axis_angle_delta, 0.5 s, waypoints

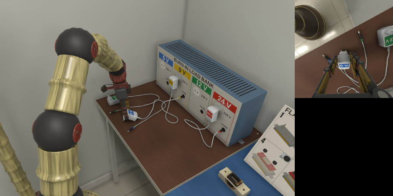R 524 353 55, 10 -7 -99, 57 82 0, 42. Base. Camera -22 -417 883, 53 59 -62, 75 -66 1

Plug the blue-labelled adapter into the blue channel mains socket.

position: 0.9 0.0 5.0; rotation: -0.22 -0.16 0.96 13.9; gripper: 3.0
base: 0.0 0.0 0.0
